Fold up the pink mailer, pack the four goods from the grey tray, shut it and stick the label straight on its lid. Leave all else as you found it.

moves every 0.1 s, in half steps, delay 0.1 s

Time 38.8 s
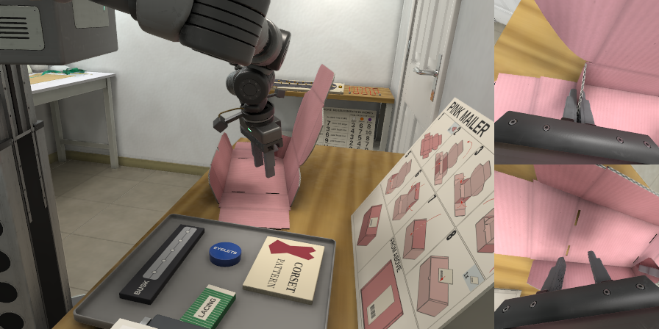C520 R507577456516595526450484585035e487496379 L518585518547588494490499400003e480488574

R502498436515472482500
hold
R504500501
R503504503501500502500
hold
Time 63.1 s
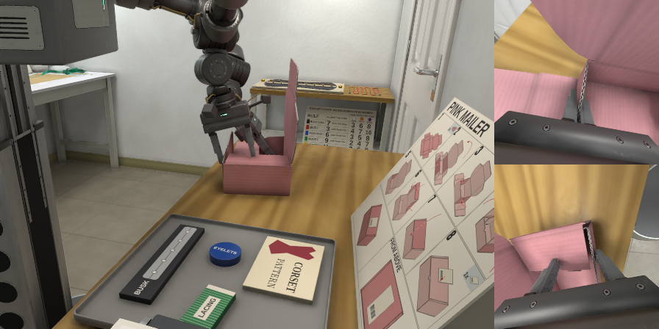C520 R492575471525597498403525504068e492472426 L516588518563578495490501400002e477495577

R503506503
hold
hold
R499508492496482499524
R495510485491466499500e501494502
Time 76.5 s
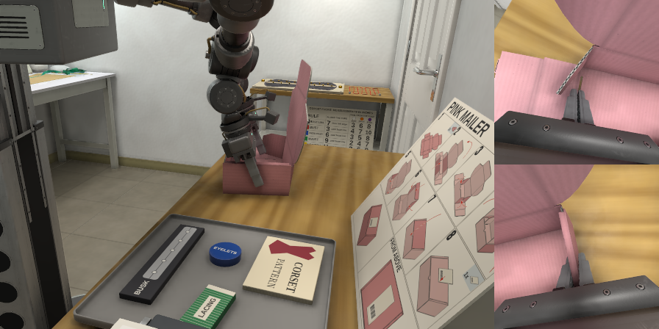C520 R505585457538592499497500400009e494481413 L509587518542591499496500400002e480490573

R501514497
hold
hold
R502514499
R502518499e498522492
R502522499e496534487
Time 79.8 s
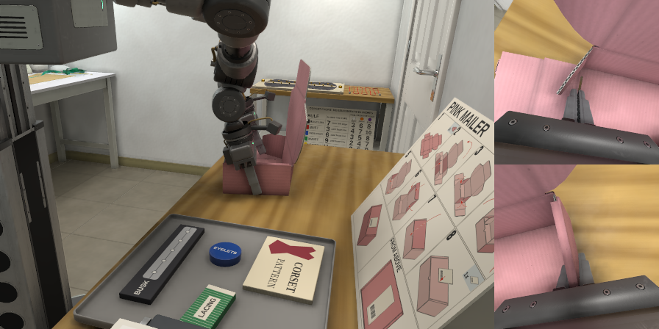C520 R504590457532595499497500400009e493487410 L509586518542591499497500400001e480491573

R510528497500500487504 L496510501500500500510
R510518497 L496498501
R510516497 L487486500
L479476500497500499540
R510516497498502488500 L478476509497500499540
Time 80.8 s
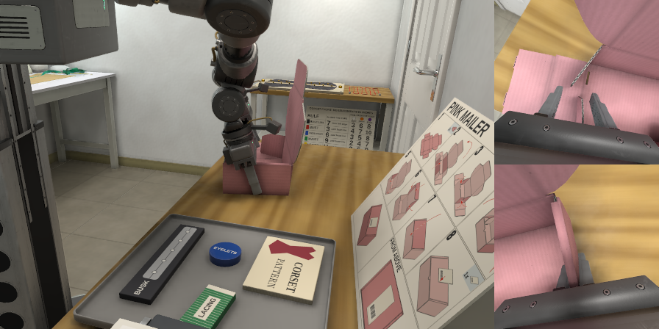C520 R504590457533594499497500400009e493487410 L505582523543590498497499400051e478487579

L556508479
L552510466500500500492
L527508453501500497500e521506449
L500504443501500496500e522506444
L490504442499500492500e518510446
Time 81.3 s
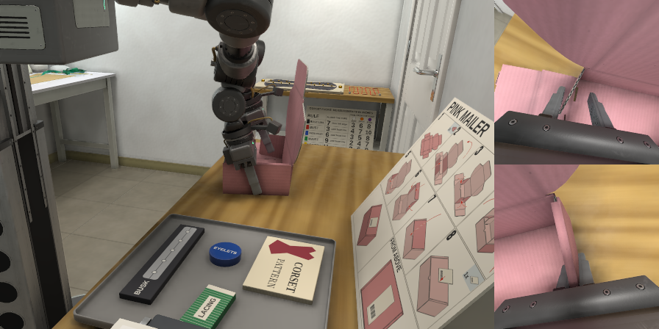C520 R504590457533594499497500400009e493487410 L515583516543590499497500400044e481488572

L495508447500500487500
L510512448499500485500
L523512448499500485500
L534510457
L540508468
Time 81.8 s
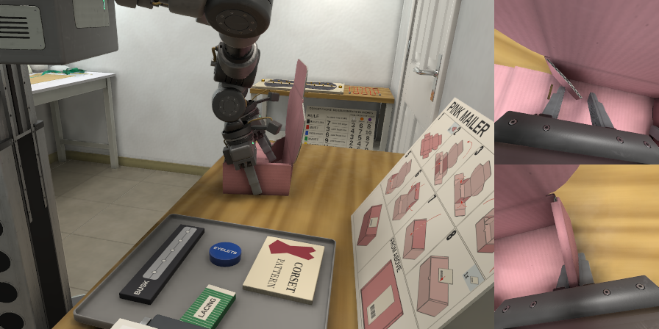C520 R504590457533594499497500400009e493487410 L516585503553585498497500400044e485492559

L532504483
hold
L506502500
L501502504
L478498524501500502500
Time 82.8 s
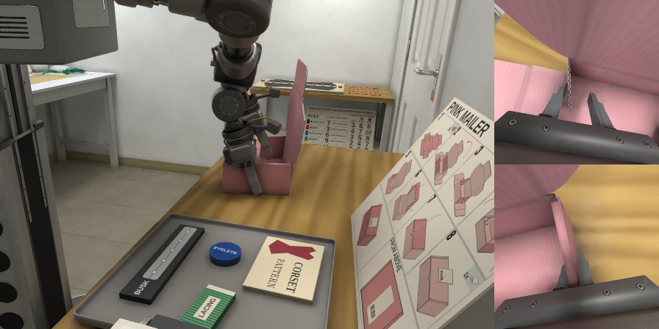C520 R504590457533594499497500400009e493487410 L514583513545589499497500400043e483490567

L471508528
L470508510
L481506500
hold
L502502499
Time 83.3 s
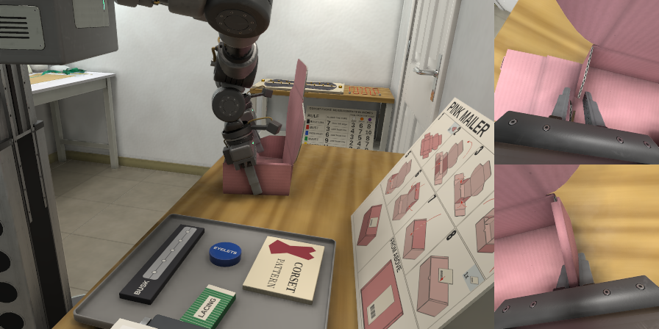C520 R504590457533594499497500400009e493487410 L508584518543590499497500400025e480489573

hold
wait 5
L504504499
hold
hold
hold
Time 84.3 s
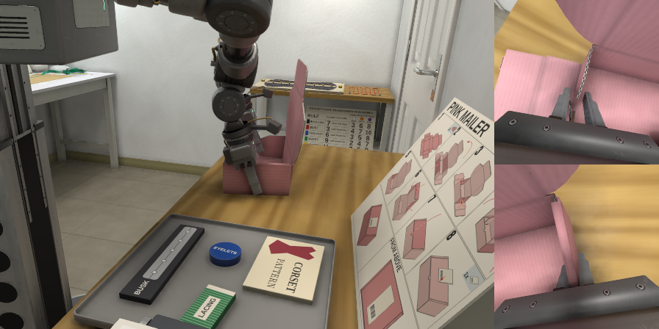C520 R504590457533594499497500400009e493487410 L508585518543590499497500400025e480490573

L503502501498500501474
hold
hold
hold
hold
hold
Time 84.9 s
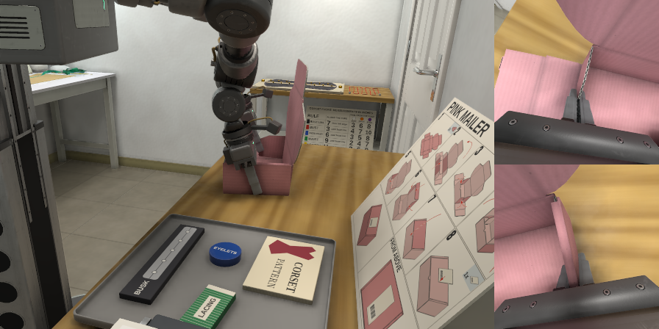C520 R504590457533594499497500400009e493487410 L508585518543590498497500400002e480490574

L503504501
L503512501
L503522501
L503530501500500500500
R508518498500500487508 L503536501
R508522498 L503538503
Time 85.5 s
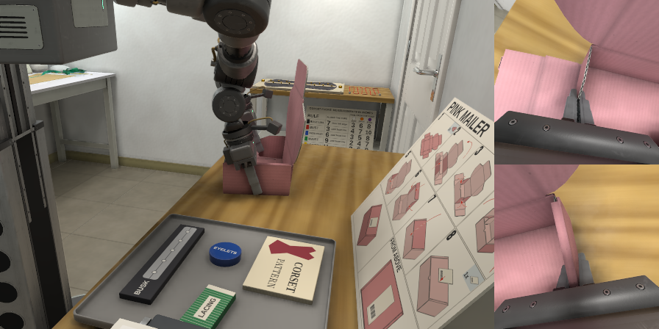C520 R504590457533595499497500400009e493487410 L508585518543590498497500400002e480490574

R508528499
R508530499
R508530499498500488500
hold
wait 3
R510512497498500488510 L503522503501500504512
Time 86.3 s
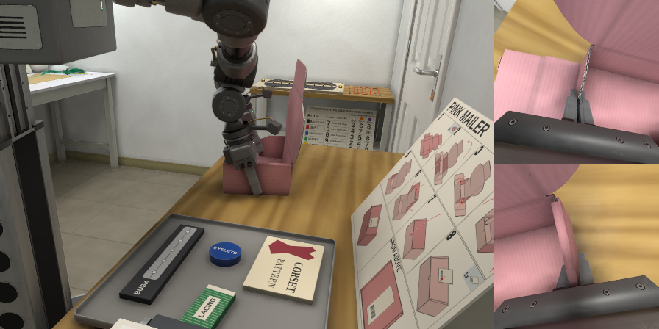C520 R504590457533595499497500400009e493487409 L508585518544590498497500400002e480491574

R512494498498500488504 L501508502
R518476498498500480500 L501502502
R523466499500500473500 L501488497
R515468499500498475500
R511480501500500481500
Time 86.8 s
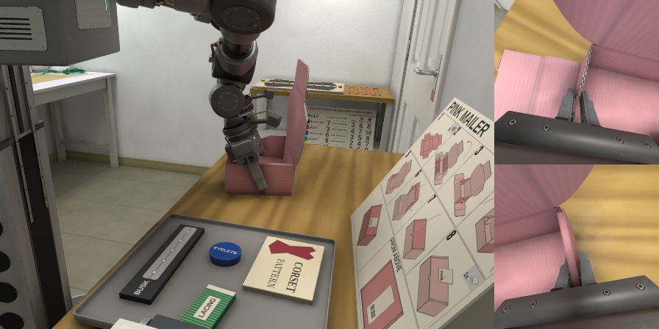C520 R507585456542591499497500400013e493485410 L508585518542591499497500400014e480490573

R509494501500500487500 L498500501
hold
hold
R499502498500500500496 L499500498500500500486
hold
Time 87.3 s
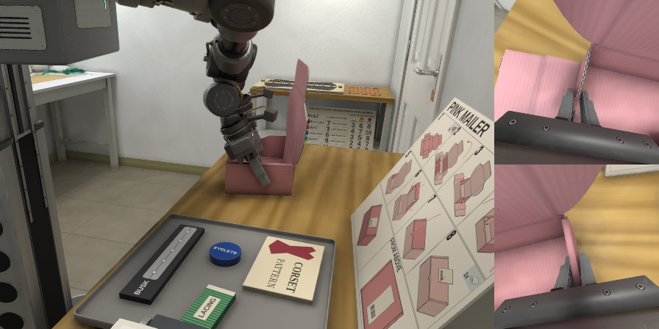C520 R509584457549587499497500400013e493484412 L508585518542591499497500400014e480490573

hold
R500502500500500500497
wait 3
L501504502
L501508502
L501514502
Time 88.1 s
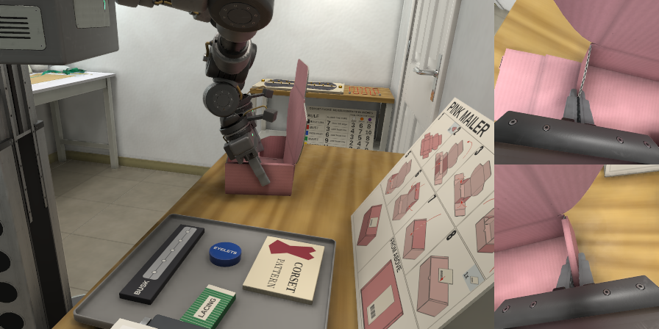C520 R509584457549587499497501400009e493484412 L508584518542591499497500400002e480490573

L501522502
R502510499 L501530502
R502518499498500501500 L501536502
R502528499 L501538502
R502536499 L499538504
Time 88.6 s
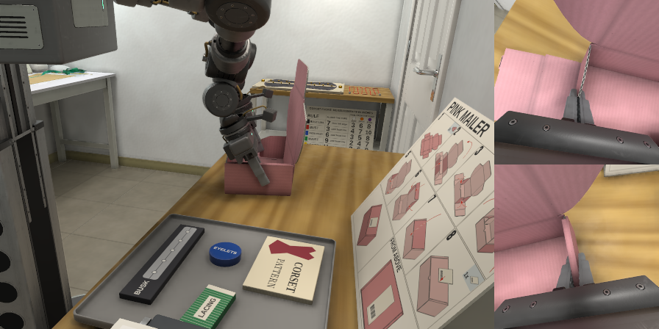C520 R508584456549587499497500400009e493485412 L508584517543590499497500400002e480490573

R502544499
R502548499501500502508
R502546499
R504540499
hold
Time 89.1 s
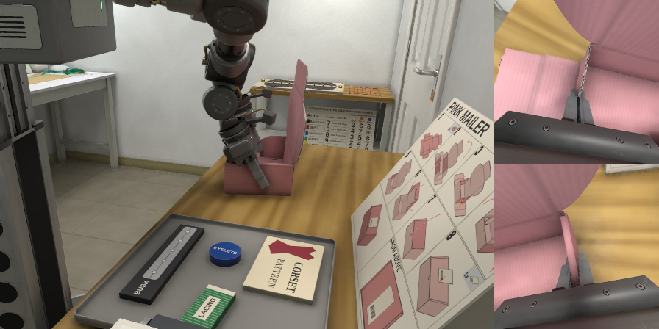C520 R508586457549587499498500400009e493487412 L508585517544590499497500400002e480491573

hold
hold
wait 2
R508530499e495518512
R508536499
R508540499
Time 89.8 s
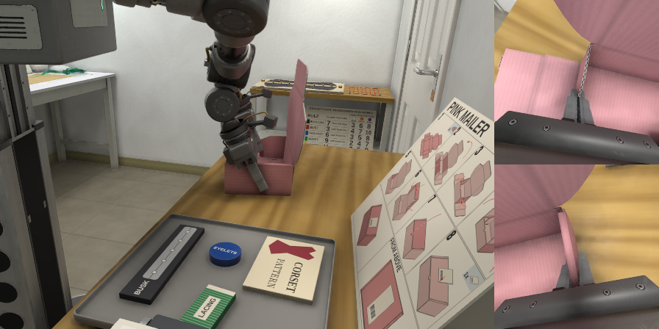C520 R508587457546589499497500400009e493487411 L508585517544590499497500400002e480491573

R510544499e492542501
Re490544503
hold
R512540498
hold
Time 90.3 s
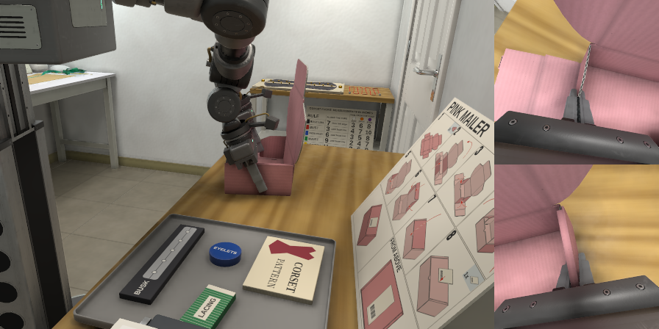C520 R507588457543590499497500400009e493488410 L508585517544590499497500400002e480491573

hold
L501522502501500504512
L501508502
L503502501e504492499
L513490500e504484499
L527494498e503490497
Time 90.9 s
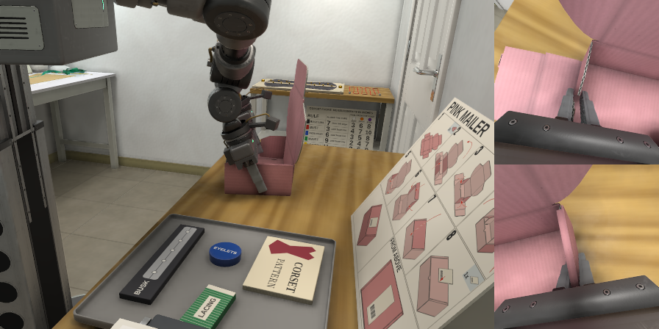C520 R507588457542591499497500400009e493488410 L507585518543590499497500400014e480491573

L544500498e504492499
L538502500e503494497
Le501496497
hold
L506504498498500501486
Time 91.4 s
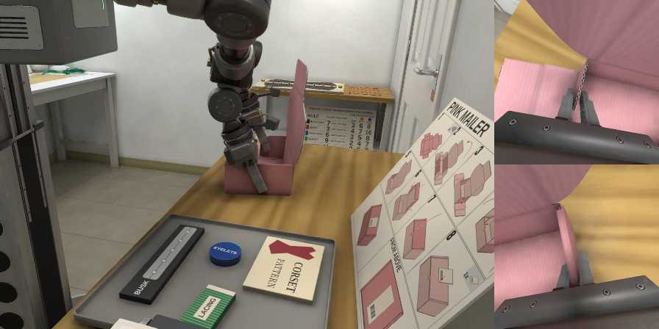C520 R507588457542591499497500400009e493488410 L513584518543590499497500400014e481489572

L506506500
hold
hold
hold
hold
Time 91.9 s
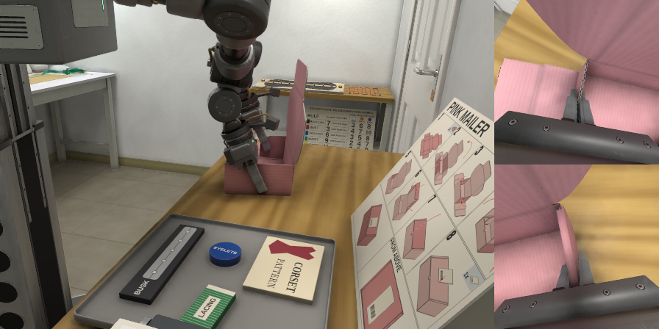C520 R507588457542591499497500400009e493488410 L513584518543590498497500400002e481489573

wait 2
L506506500
L504512501
L502520499
L500528500
L501532502
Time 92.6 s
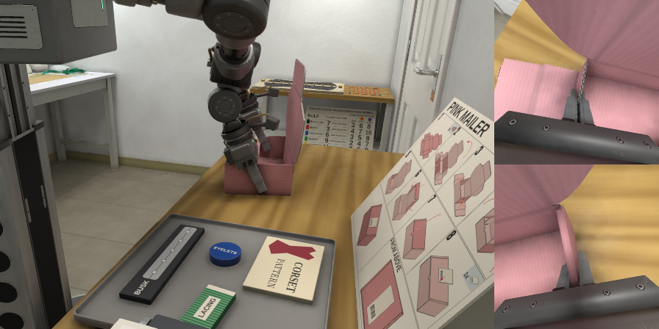C520 R507588457542591499497500400009e493488410 L513584517544590499497500400002e481489573

L503532501501500508500
L503530501
hold
hold
hold
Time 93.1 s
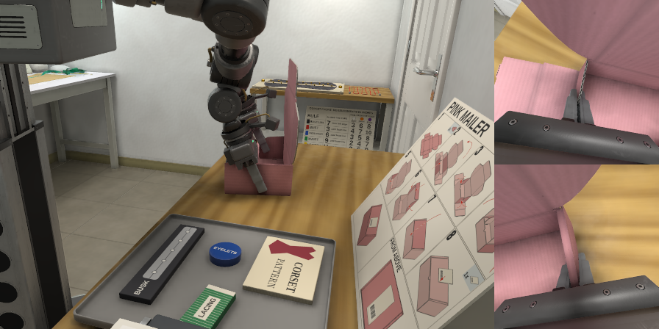C520 R507588457542591499497500400009e493488410 L512585517546589499498500400002e480491573

R515540499499500484490
hold
hold
R514542498
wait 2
R510532499500500487500 L503516501501500508528
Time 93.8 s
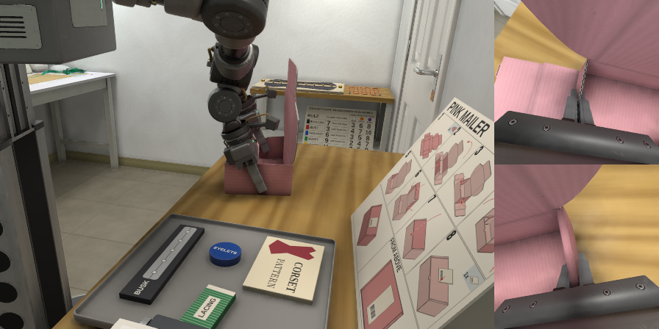C520 R507588457542591499497500400009e493488410 L512585517546589499498500400002e480491572

R506522498501500491500 L501506502
L499502503
R506520498 L492496501499500509500
L462498500499500515500
L442502496500500525500
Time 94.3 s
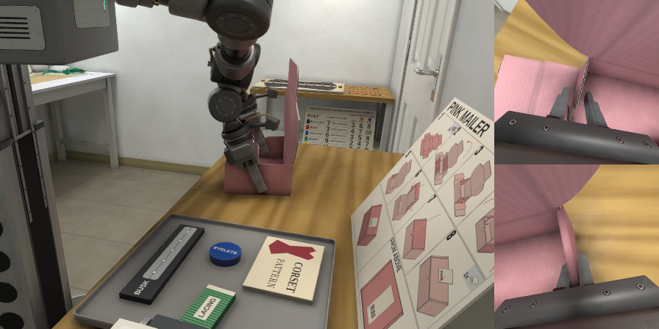C520 R507588457542591499498500400009e493488410 L510584518542591499498500400030e481490573

L445504480502502531500
L462504462501500535500e522484451
L475506449501500535500e523490442
L481506449502500531500
R506520498499502490500 L478506452502500525500
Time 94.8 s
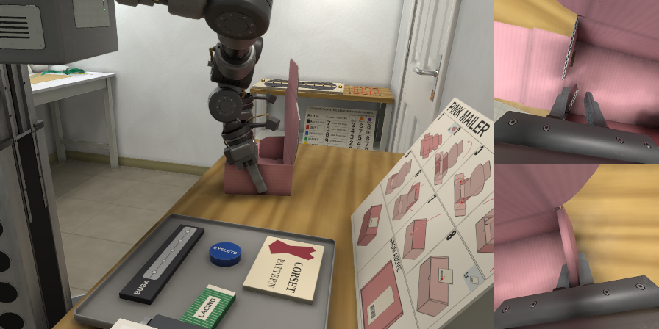C520 R507588457542591499498500400009e493488410 L499585510517599499498500400030e484487566

L472506459500500519500
L466508467501500515500
L464508474499500511500
L476504485500500506500
hold
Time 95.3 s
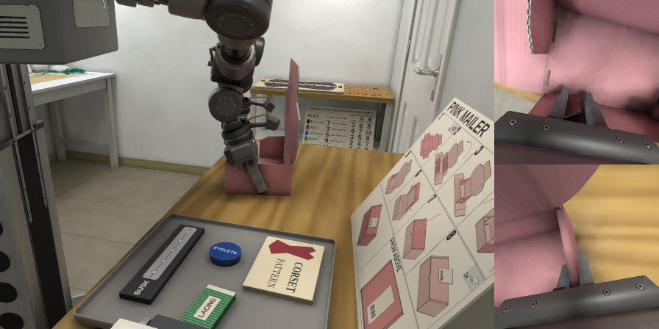C520 R507588457541591499497500400008e493488410 L491586502503600500498500400030e486489556

hold
L507500502
L526484517499500492500
L547466535500500481500
L547448554500500473500
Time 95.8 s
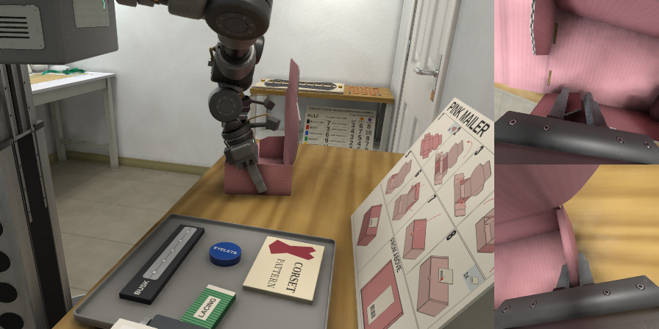C520 R507588457541591499497500400008e493488410 L494584504506600500498500400030e486488557

L536442564499500471500
L527436569495500470500
L525442570491502471500
R504516499499500492500 L527466577485504480500e441482622
R502510499500500494500 L530494587482506489500e421502631
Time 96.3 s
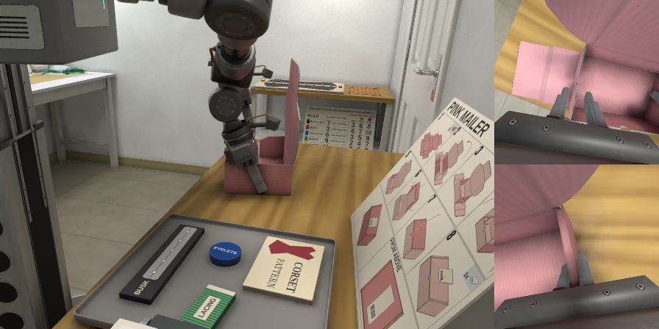C520 R507588456541591499497500400008e493488410 L501569520530595495496496400030e481478576

R500506500501500496500 L534510592479508494500
R498502501 L532512593479508494500
R497500499499500498500 L532510591481508494500
L528510586481506494500
R500502500499500498500 L519506557487504494500
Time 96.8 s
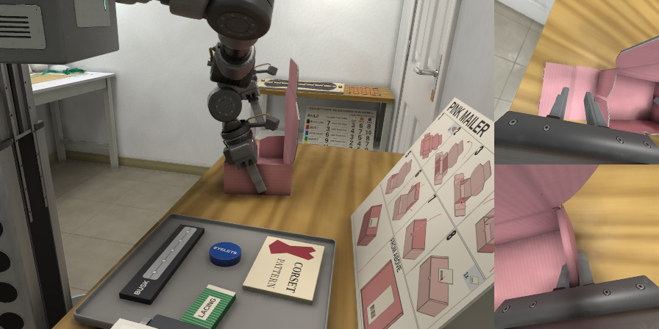C520 R506588456541591499497500400009e493487410 L509570542535591477490480403030e459481605

hold
hold
R501502497 L501502497
hold
R501500497501500497500 L501510516494502502470
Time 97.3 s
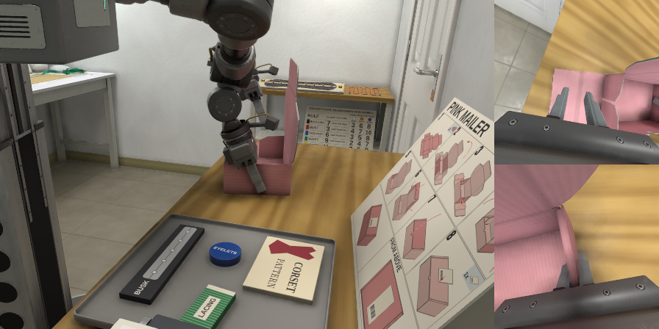C520 R506588457541591499497500400008e493488410 L511571547536589473488476404030e452482611

R502500499506500498500 L504526545487506504500
R502500499510500499500 L506538572481508506500
R502500499512500498500 L509542579478508505500
R499500498510500499500 L506554563482506504500
L504572532490504501500e505536490
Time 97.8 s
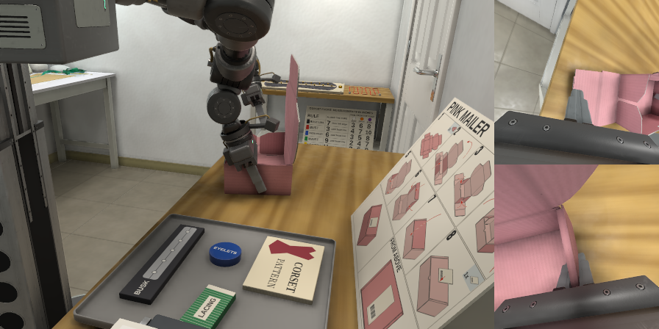C520 R507588456542591503497505400008e493488406 L512577559532587462485465408000e445485615

L502566499e519534481
R502502499502500499500 L500538481
L500506473500500500500
L498488473
R500500500499500498500 L499478477
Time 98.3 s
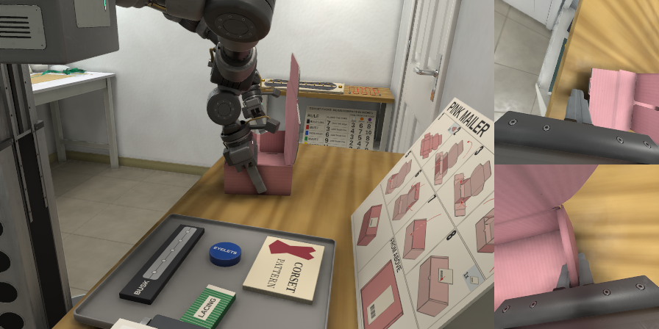C520 R507588456542591506497508400008e493488404 L513588559530585457483460410000e447491613

R500502500496500499500 L499470477503500497500
R501502502493500498500 L500464475504498494500
R499500504493498498500 L498456467506498494500
R500500506495498497500 L498452456508496493500
R500502506497498499500 L499448446510496492500
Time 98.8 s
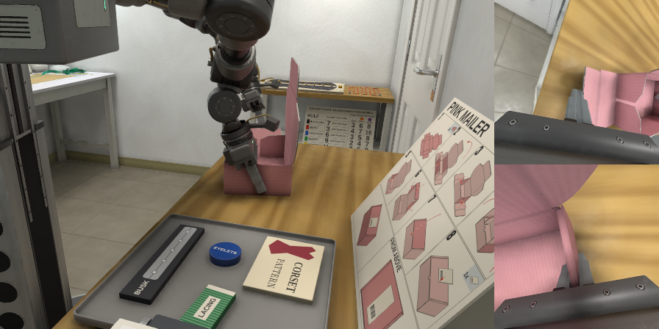C520 R506588456541591500496501400008e493488408 L512580554534586461484465408000e447488614

R500502506499498498500 L497454434514496491500
R501506504 L497458425516494491500
L499466425518492490500e561484455
R501506502 L501472426520490489500e574484438
L504480440518492492500
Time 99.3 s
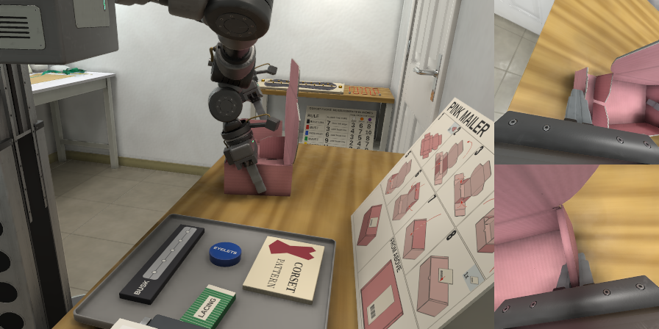C520 R507588456541591498497500400008e493488409 L512569538543587475487478403000e455484608

L503490465
hold
hold
hold
L501500497
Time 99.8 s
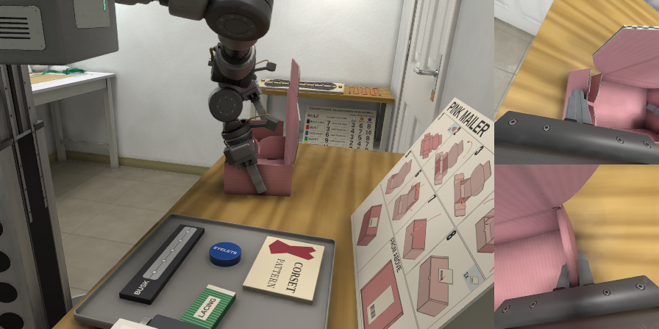C520 R507588456541591498496500400008e493488409 L512567532546587481489485402000e464482601

L502502506496502501500
L504510537485508505500
L504522570475512508500
L504532589470516510500
L504540583467516509500
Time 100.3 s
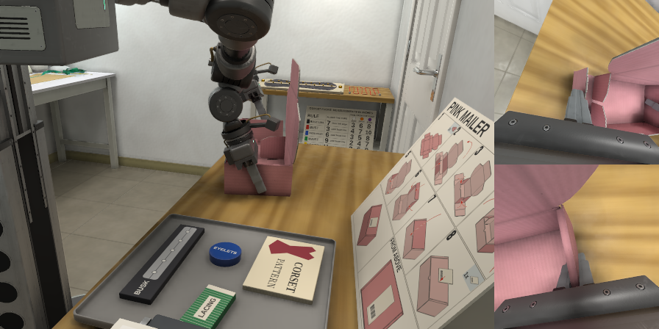C520 R507588456541591499496500400008e493488410 L512569538542587472485476404000e456483608

L506552563465514509500
L504560537467514509500
L501554502470514505500
R500506500 L499540471473510502500e515536480
L497522453482506502500
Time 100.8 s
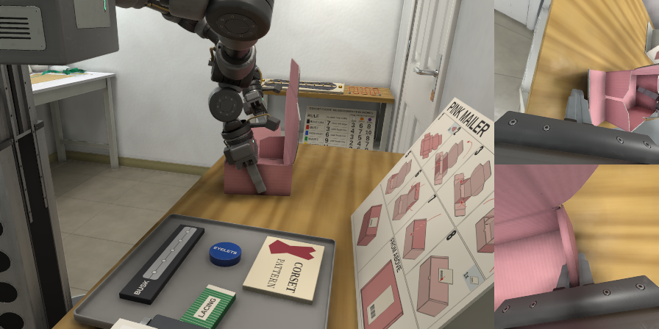C520 R506588456541591499497500400008e493488409 L513583551530576443476448418000e446491614

L497504453494502500500
L500482460506498498500
L499468471515494495500
L498462475520492496500
L498462473523490494500
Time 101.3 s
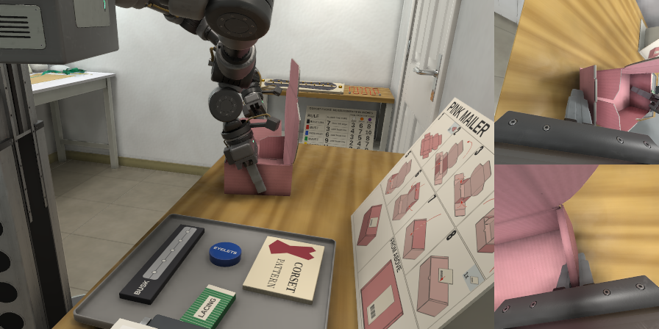C520 R506588456541591499497500400008e493488409 L513581542530575442475447419000e449493611

L501466470525488494500
L500468466527488493500
L499470465527488493500
L498474461527488491500
L497478459527488491500
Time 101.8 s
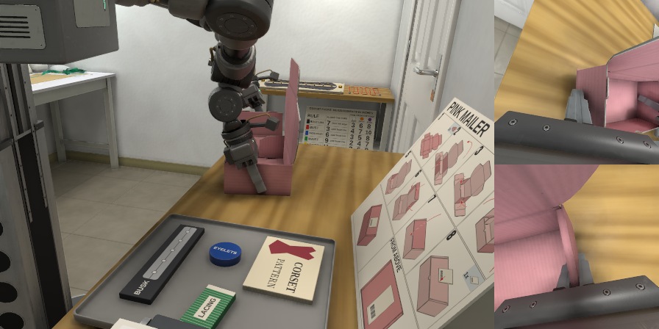C520 R506588456541591499497500400008e493488409 L512572534541584465482470406000e454487608

L497482459525486494500
L498488456525486494500e578480422
L500490460521488493500e571482420
L500496475513494494500
hold
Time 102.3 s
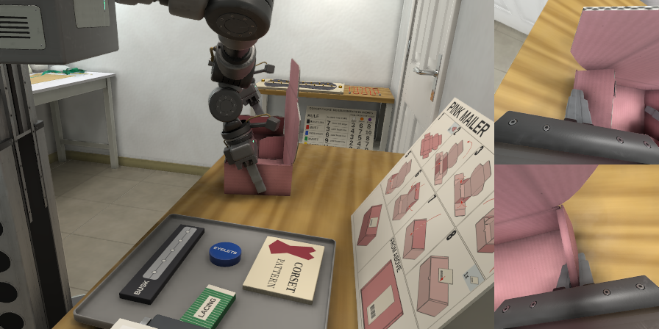C520 R506588456540591499497500400008e493488409 L512568524549586487491490401000e470483593

hold
L499498490507496502524
L499494477513492502540
L500490468515492501540
L501492470511494501540
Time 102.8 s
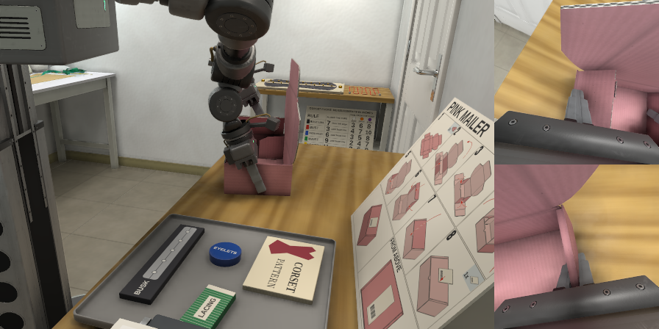C520 R506588456540591499497500400008e493488409 L512567522550586494495496400000e476482585

L501502477506496500540
L501512483502498499540
L501524485500500500540
L502534487500500500540
L500542487499500498540
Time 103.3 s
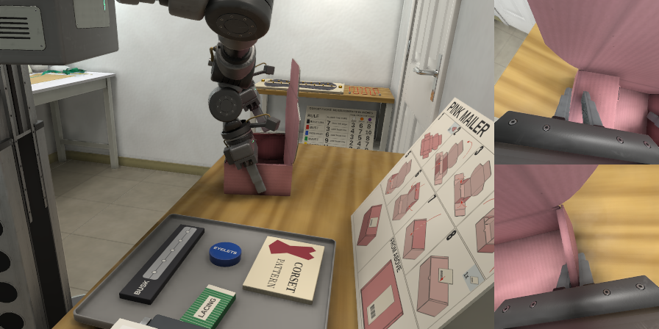C520 R506588456540591499497500400008e493488409 L512569517550586498497500400027e481482574

L499544490501500496500
L498544494501500496500
L500538500501500496484
L501534504
L500530506500500500470
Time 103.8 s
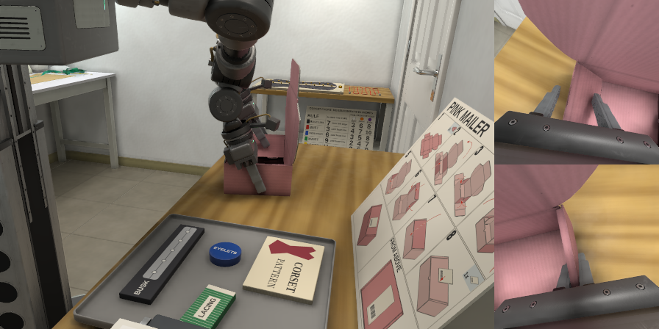C520 R506588456540592499497500400008e493488409 L511578515553585498497500400056e481490572

L501524510
L502516512500500500482
L502512512
L501508515502500499490
L501510515504500501490
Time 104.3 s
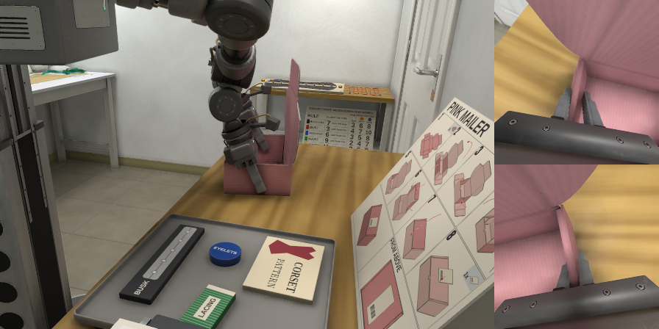C520 R506588456540592499497500400008e493488409 L512582516553584497497498400021e479493575

L501508515504500501490
L502504514
L502502514e506490487
L504500511
hold
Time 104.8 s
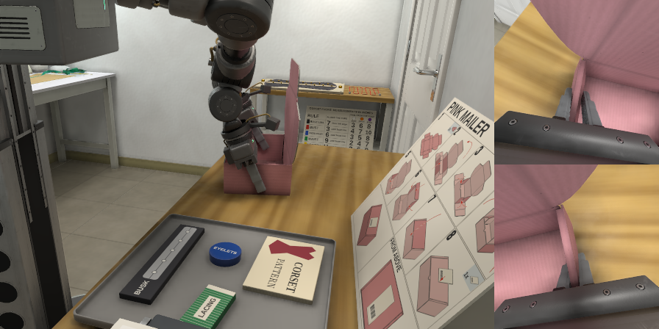C520 R506588457540592499497500400008e493488410 L511582517554584495497497400019e478493577

hold
hold
L502512512494508502500
L502516514484516501500
L501514515485514501500
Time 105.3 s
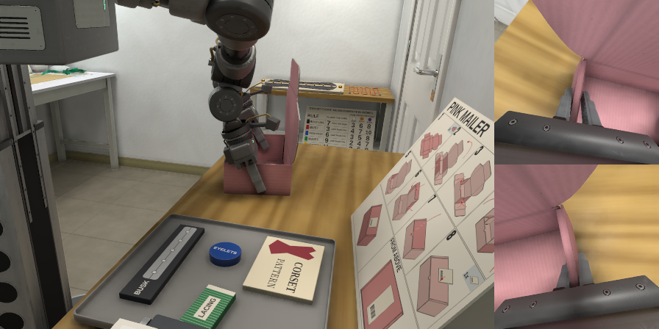C520 R506588457540592499497500400008e493488410 L512582517553584490494492400017e477492579

L501516515496508501492
L501516510503502501492
L501516510505500503492
L499516511515494501500
L501516510526488502500
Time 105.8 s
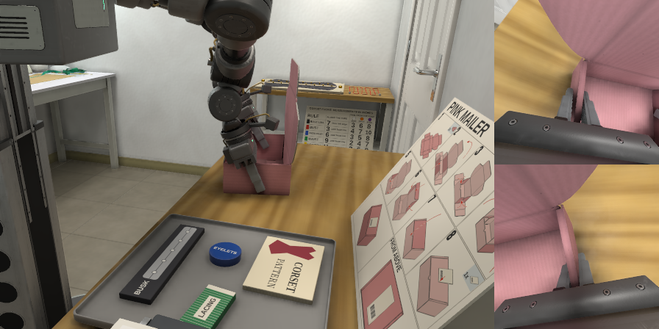C520 R506588457540592499497500400008e493488410 L512582517553583485491488401015e472493587

L501516510525488500500
hold
hold
hold
L499518511494508502500
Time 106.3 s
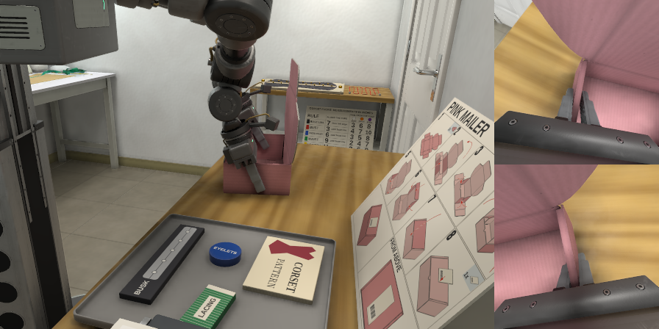C520 R506588457540592499497500400008e493488410 L512582518554584495496497400014e477493578

L501516508484514503500
L501516510486514502500
L501516510492510502500
hold
L501516508497506503500
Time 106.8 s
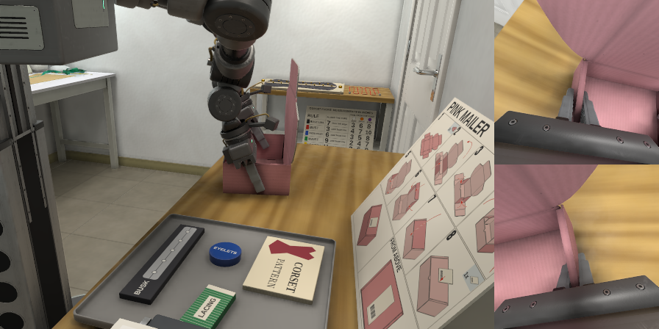C520 R506588457540592499496500400008e493488410 L512582517553584488492491401013e474493584

L501518508507498502500
L501516508518490503500
L501516508517492501500
hold
hold
